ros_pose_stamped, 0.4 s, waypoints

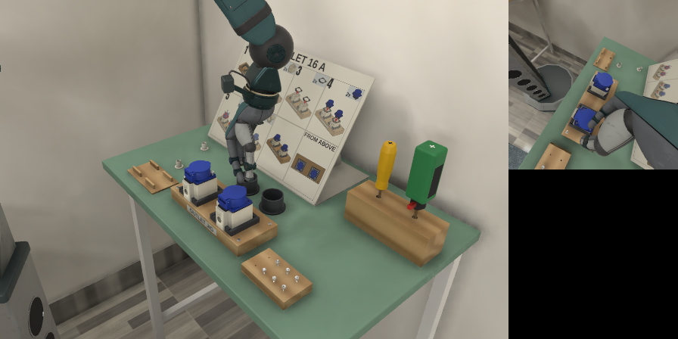R 61 -500 146, -58 -2 -81, 75 36 -55, 8, tips 15 31 124, 16 63 126, 7 44 75. Base. Camera -639 -424 608, 84 -11 -54, -13 -99 1
pose: {position: {x: 0.0612, y: -0.4996, z: 0.1457}, orientation: {x: -0.533, y: -0.788, z: 0.182, w: 0.248}}
gripper: {position: 0.0076}
thumb: {thumb_x: 0.0149, thumb_y: 0.0309, thumb_z: 0.1243}
index: {index_x: 0.0157, index_y: 0.0631, index_z: 0.1256}
middle: {middle_x: 0.0065, middle_y: 0.0439, middle_z: 0.0746}
base: {forward: 0.0000, left: 0.0000, turn_left: 0.000}

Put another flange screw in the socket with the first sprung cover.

pose: {position: {x: 0.0180, y: -0.5070, z: 0.1460}, orientation: {x: -0.814, y: -0.495, z: 0.192, w: 0.236}}
gripper: {position: 0.0078}
thumb: {thumb_x: 0.0157, thumb_y: 0.0314, thumb_z: 0.1243}
index: {index_x: 0.0156, index_y: 0.0625, index_z: 0.1256}
middle: {middle_x: 0.0065, middle_y: 0.0439, middle_z: 0.0741}
